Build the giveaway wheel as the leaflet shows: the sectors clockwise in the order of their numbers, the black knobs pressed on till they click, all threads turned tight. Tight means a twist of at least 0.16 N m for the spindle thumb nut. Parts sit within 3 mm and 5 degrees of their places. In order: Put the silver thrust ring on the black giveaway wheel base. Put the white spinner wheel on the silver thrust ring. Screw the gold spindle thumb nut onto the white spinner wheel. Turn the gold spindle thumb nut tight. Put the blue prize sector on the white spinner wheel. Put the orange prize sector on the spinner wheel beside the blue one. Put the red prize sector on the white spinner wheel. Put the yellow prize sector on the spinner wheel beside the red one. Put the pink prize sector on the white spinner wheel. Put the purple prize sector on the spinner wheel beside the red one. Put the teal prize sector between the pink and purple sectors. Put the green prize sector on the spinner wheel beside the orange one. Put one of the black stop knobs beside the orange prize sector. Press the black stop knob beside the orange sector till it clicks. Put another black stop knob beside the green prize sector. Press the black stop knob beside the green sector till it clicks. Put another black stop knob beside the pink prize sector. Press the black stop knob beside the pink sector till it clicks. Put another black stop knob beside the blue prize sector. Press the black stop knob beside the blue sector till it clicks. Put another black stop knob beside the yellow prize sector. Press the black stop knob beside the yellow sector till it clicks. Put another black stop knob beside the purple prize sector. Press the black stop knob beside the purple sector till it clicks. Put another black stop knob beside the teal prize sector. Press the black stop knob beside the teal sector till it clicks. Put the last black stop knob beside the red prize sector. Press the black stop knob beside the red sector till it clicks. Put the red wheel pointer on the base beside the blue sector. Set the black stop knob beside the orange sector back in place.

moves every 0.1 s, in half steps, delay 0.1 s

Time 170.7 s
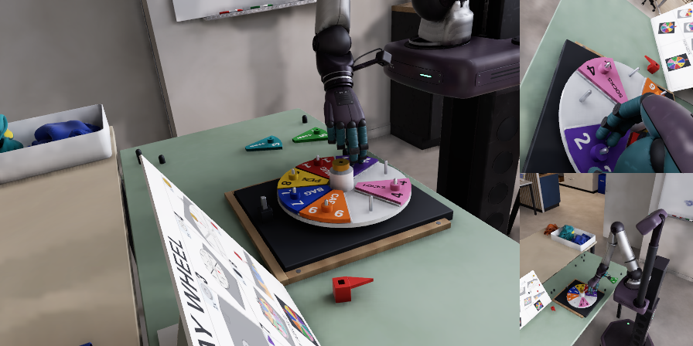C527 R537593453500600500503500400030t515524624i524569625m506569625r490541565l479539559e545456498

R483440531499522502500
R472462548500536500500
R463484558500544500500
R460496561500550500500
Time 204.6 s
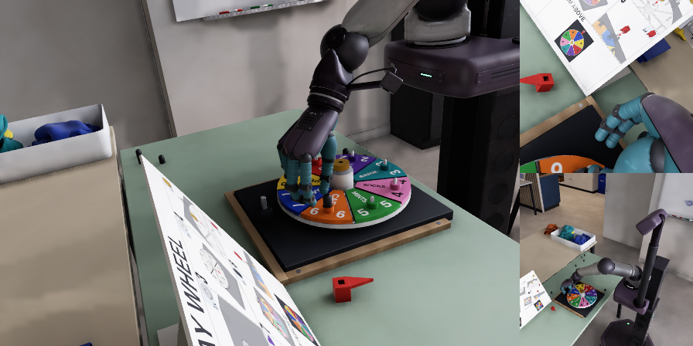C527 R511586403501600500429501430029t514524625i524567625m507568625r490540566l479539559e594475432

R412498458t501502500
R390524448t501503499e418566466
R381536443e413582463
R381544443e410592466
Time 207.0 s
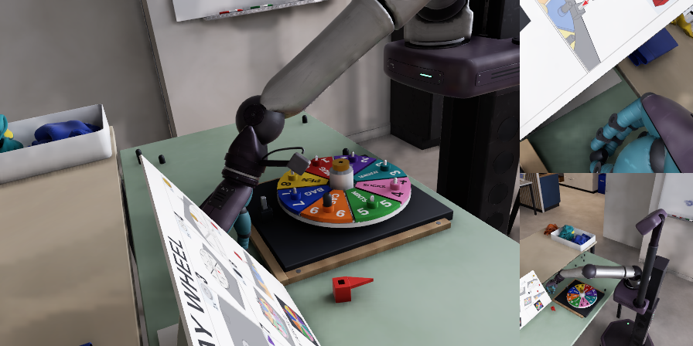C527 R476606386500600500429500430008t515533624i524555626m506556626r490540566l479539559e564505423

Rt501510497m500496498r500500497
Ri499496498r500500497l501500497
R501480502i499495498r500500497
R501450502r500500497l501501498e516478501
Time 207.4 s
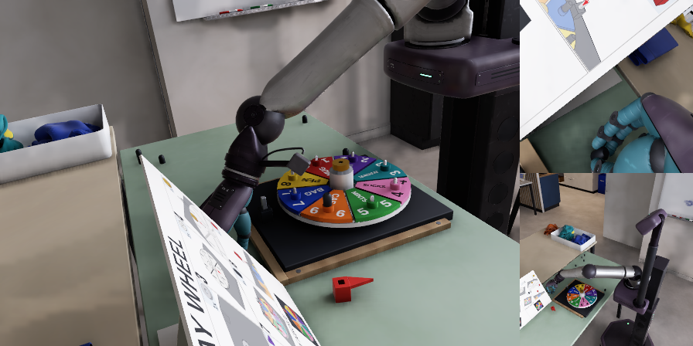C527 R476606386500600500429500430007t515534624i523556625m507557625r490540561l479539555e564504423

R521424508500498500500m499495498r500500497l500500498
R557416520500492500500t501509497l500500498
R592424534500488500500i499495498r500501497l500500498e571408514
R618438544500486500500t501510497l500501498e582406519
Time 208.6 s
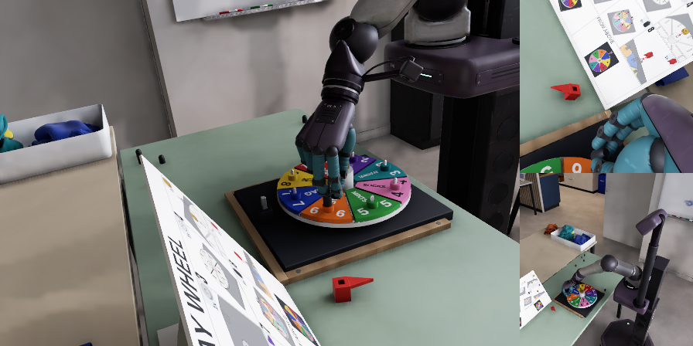C527 R526583403499600500445499416007t515534624i524556625m506556625r490543556l478542551e600470436

R581516531501490498500
R547514518
R520508510
hold
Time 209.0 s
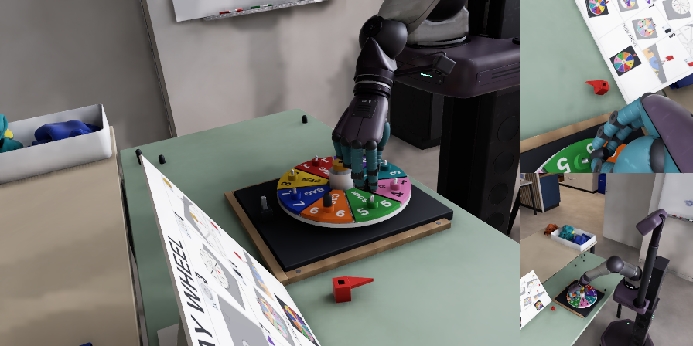C527 R536586407500600500449500414007t515534624i524556625m506556625r490543556l478542551e606469437

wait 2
R501500502
R503502503
R503512503
R503520503
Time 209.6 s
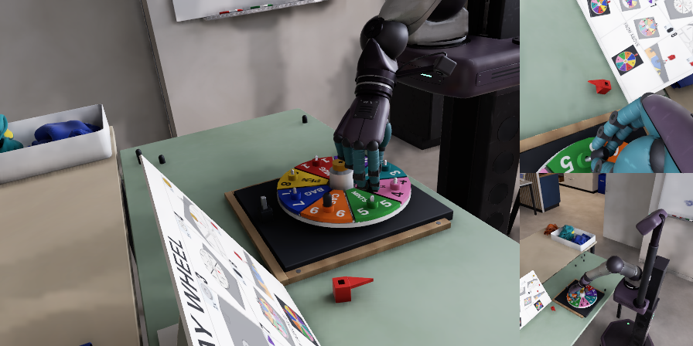C527 R536586407500600500449500414007t515534624i524556625m506556625r490543556l478542551e606470437

R501524502
R499522502
R499516502
hold
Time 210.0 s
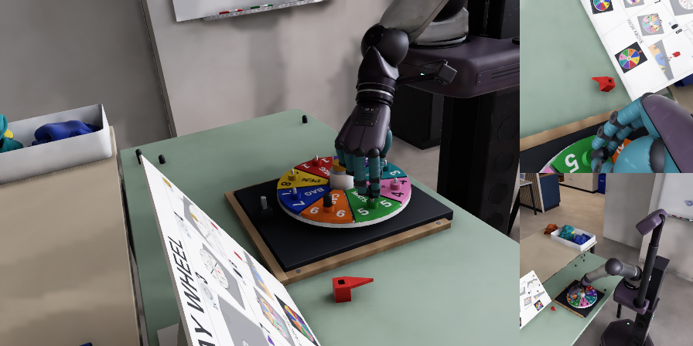C527 R536590407500600500449500414007t515534624i524556625m506556625r490543556l478542551e606474434

hold
hold
Rt500509497i499496498m500496498
R501498502t500503499i500499499m500499499
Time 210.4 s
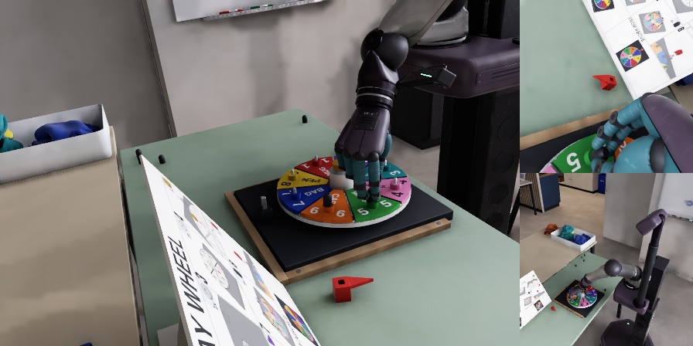C527 R536591407500600500449500414007t515534624i524556625m506556625r490543556l478542551e606474434

Rt500499500i500501500m500501500
Rt500497500i500503500m500503500
Rt500495500i500505500m500505500
Rt500491500i500511500m500511500r500498504l501498502
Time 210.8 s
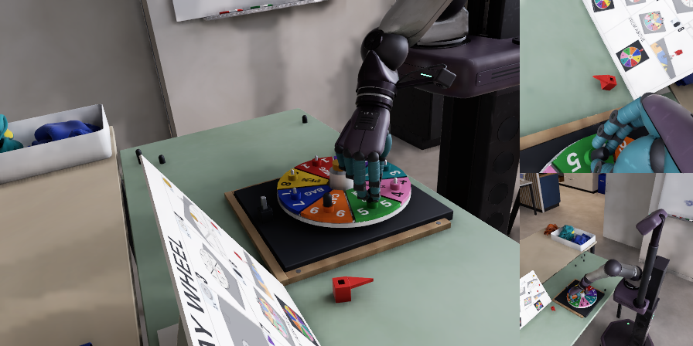C527 R536591407500600500449500414012t515532624i524558625m506559625r490543556l478542551e606474434

Rt500495500i500509500m500508500r500499503l500499503
Ri500505500m500504500r500498507l501498506
Rr500500504l500499503
Rr500500504
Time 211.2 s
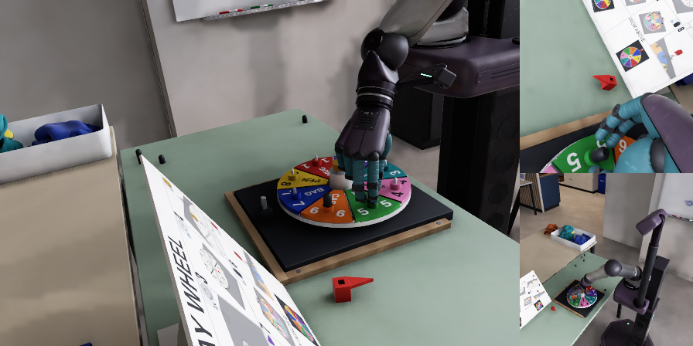C527 R536591407500600500449500414027t515526624i524567625m506568625r490541562l479540556e606474434

R501494502r500500502l500500502
R501476502r500500502
R498458499
R485460485r500499501l500500502
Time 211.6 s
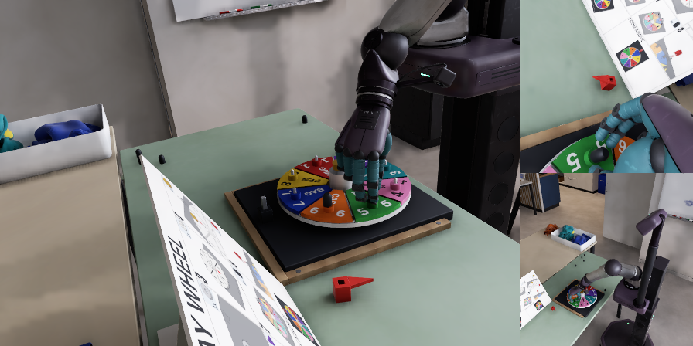C527 R536589407500600500449500414026t515526624i524567625m506567625r490541564l478539558e606471436

R473476471r500499501
R473492471r500499501l501500501
R483502481
R493508494
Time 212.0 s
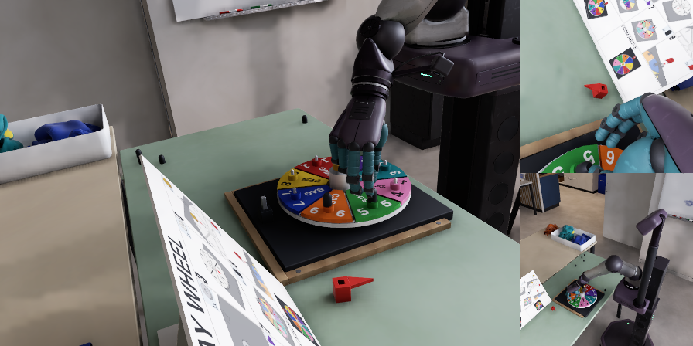C527 R533585403500600500449500414026t515526624i524567625m506567625r490540566l479539559e603470437

R499514502
R503518505
R503520505
hold
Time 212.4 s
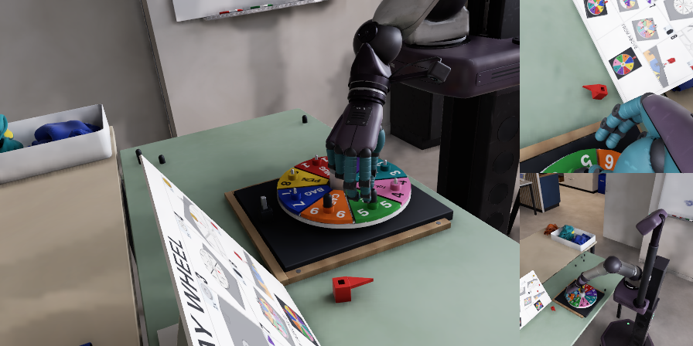C527 R532587403500600500449500414025t515527624i524567625m506567625r490540566l479539559e603471435

hold
Rt500498501
Rt500497502
hold
hold
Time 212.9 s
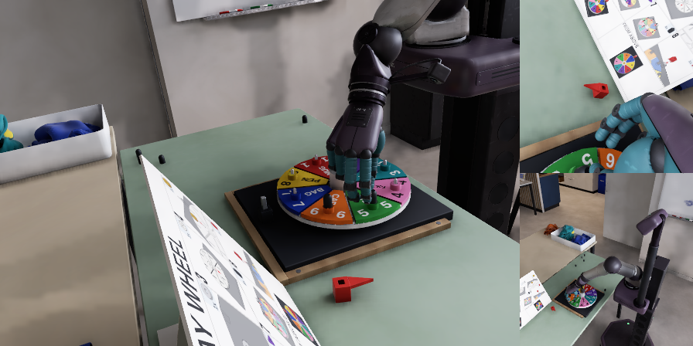C527 R532587403501600500449501414024t515528624i524567625m506567625r490540566l479539559e603471435

R501502502t501496501
R500488500
R501462498t501495501
R500436506498498501500
R503428540498488501500t500499500
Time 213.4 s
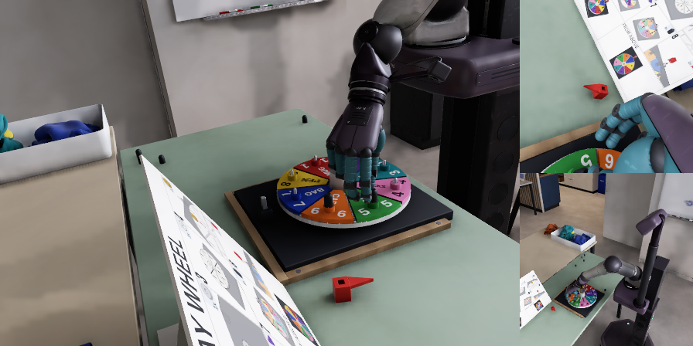C527 R532584402500600501449501414028t516524625i524567625m506567625r490540566l479539559e603467439

R507442579500476500500t499502499
R510472613500466500500
R511498630500460500500e457480519
R511516638500458500500e442498500
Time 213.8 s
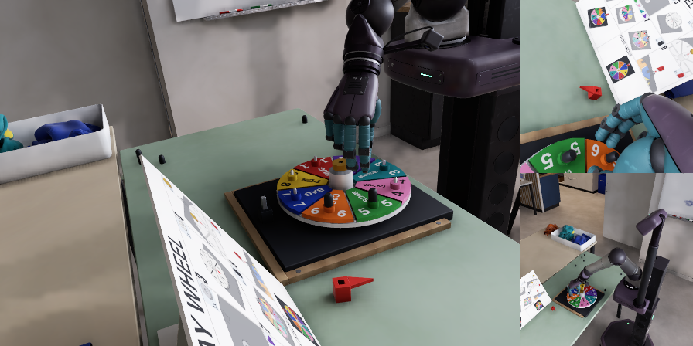C527 R533576414500600500461500408027t515526624i524567625m506567625r490540566l479539559e599460447

R512524641500458500500e428510490
R512528641501458498500e411518485
R512530641501458498500e397528483
R512532641501456498500e384536484
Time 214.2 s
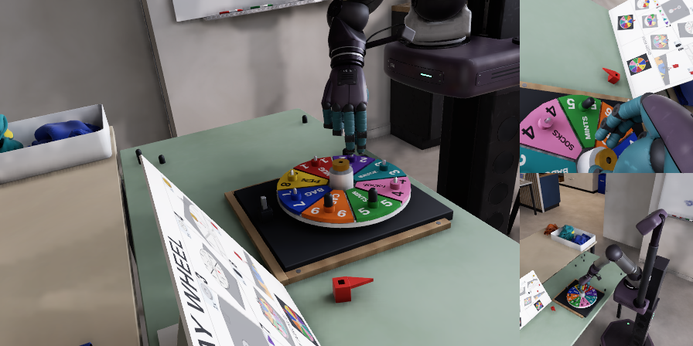C527 R535580437499600500483500401026t515526624i524567625m506567625r490540566l479539559e587462445

R512534641501456498500e375546487
R512538641501456498500e364554495
R512538634501460498500e366560504
R512532605499468498500e390552508
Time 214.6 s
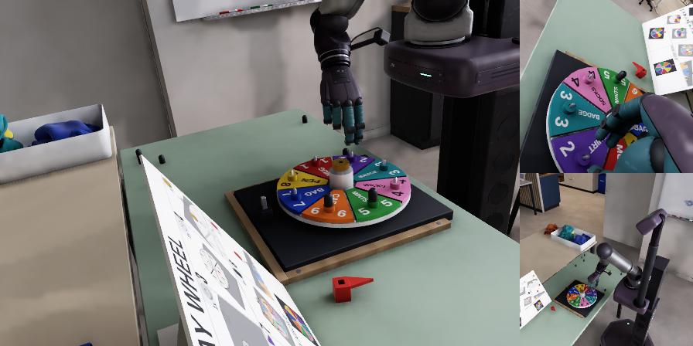C527 R536585459499600500508500400026t515526624i524567625m506567625r490540566l479539559e566469443

R509522571499480498500e425538508
R506514545500486500500
R503512532500490500500
R504514530501492498500e464508517
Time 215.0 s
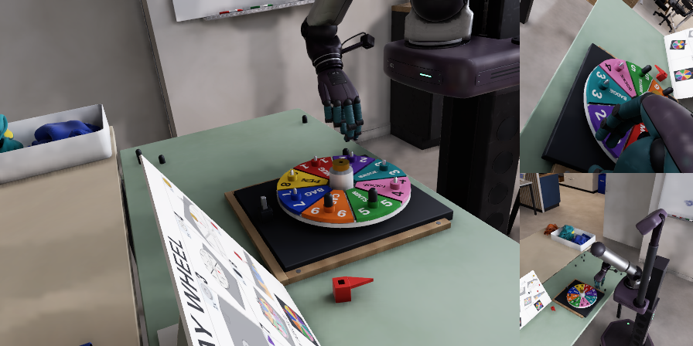C527 R537589470500600500520500402026t515526624i524567625m506567625r490540566l479539559e556474445

R512518530500496492500e447462583
R510516530499494496500e445412663
R500506529499492502500e460398692
R494502529500490506500e478424658
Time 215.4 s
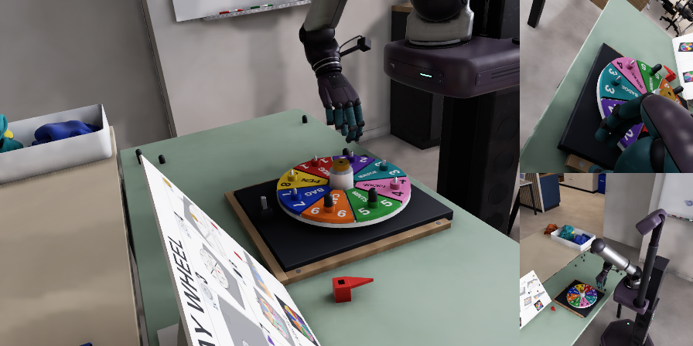C527 R539592475503600499523499403026t515526624i524567625m506567625r490540566l479539559e547465464

R494504527503490505500e483458612
R500516531501490502500e470480614
R503528534500488500500e460492632
R502532538499488502500e460502640
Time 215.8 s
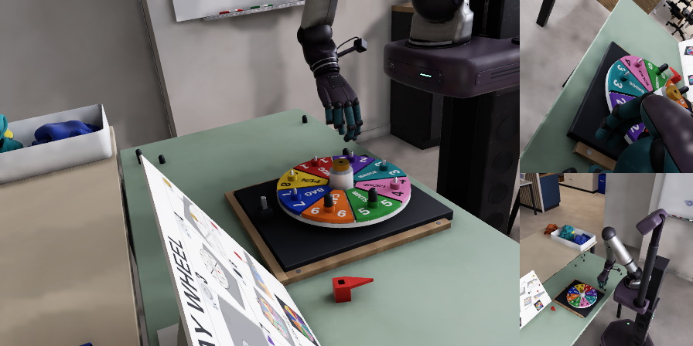C527 R538594479501600500529500404026t515526624i524567625m506567625r490540566l479539559e542460484

R500524529e472506604
R501512517e486504558
R502504507500498500500e494504521
hold
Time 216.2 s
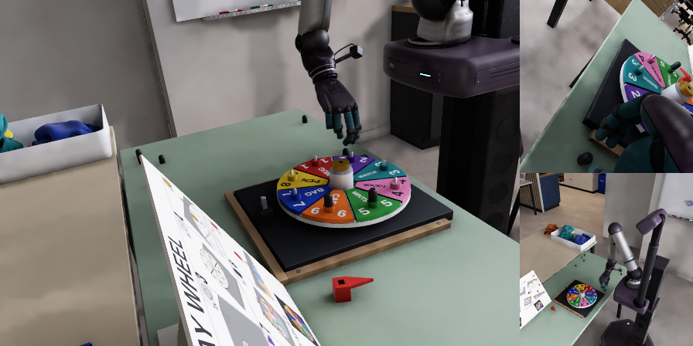C527 R538598484500600500533500406026t515526624i524567625m506567625r490540566l479539559e539460497

R502500501
hold
R502510501e491506516
R504528499e477520552
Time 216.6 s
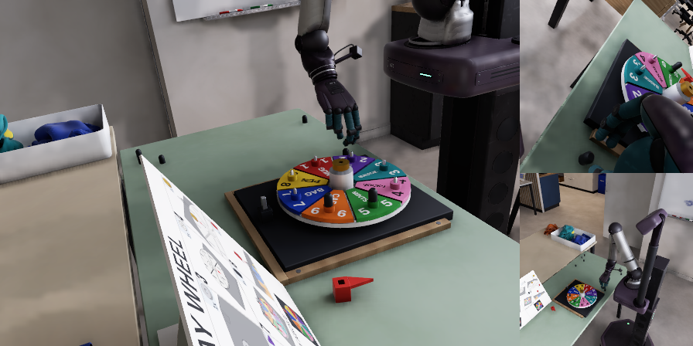C527 R538598484500600500533500406026t515526624i524567625m506567625r490540566l479539559e539460497

R504542499t500504500i500496500m500495500e466532578
R502544499e464538583
R502536501t500504500i500496500m500495500e473532567
Rt500504500i500496500m500495500
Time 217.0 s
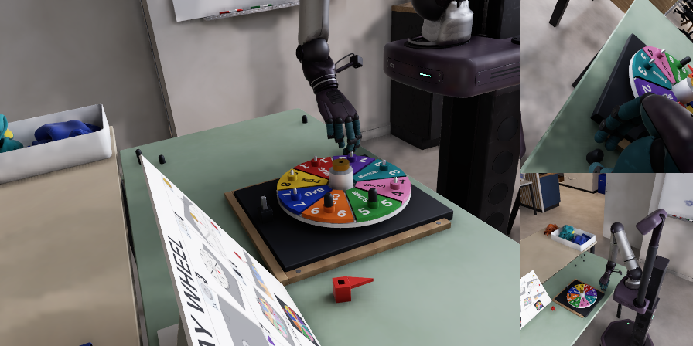C527 R538605483500600500533500406018t515530624i524563625m506562625r490540566l479539559e533466509

Ri500496500m500495500
Rt500503500i500496500m500495500
Rt500503500i500495500m500495500
R500500500t500499500i500495500m500499500
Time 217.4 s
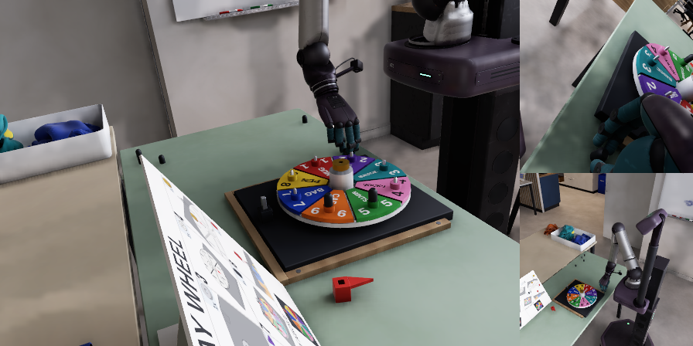C527 R538606483500600500533500406010t515532624i524558625m506557626r490540566l479539559e532467511

Ri500495500
Ri499495500
R502500501t500503499i499499499m500498499
Rt501508499i499499499m500496499r500500499l500500499
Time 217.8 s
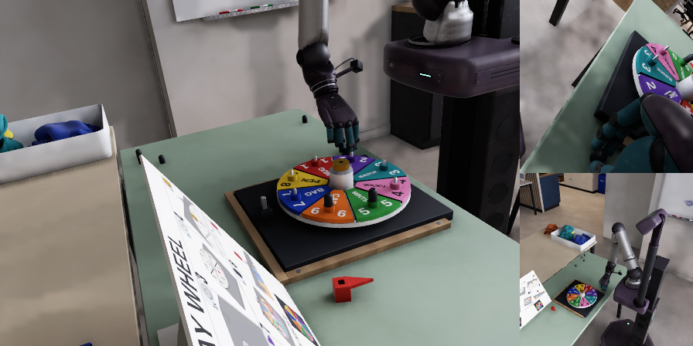C527 R538606483500600500533500406010t515531624i524554626m506557625r490540566l479539559e532467511

Rt501508498r500500497l500500497
Rt501508498i499497499
Rt500508498m499496498r500500497l501500497
R504500501t500508498i499496499m499495498r500500497
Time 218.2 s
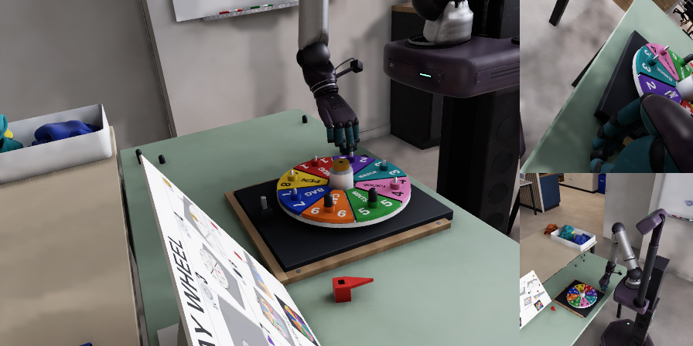C527 R538606483500600500533500406008t515533624i523555625m506556626r490540563l479540556e532467511

Rl501501498
Rr500500497l500500498
Rl500500498
Rm500496498r500501497l500500498
hold
R502498501
